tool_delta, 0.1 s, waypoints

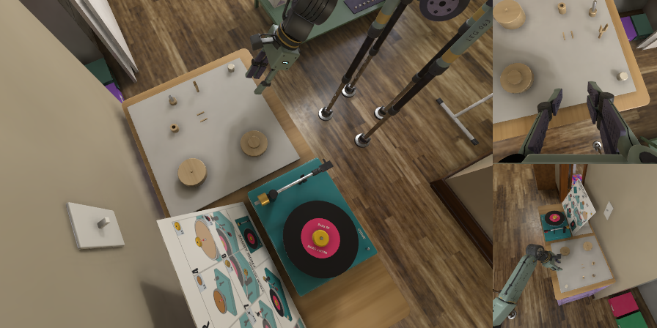R 9 588 422, -45 88 -11, -24 0 97, 43. Base. Camera 683, -4 96 29, 100 4 0

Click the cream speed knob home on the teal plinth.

R508531513500499499500 B500500500
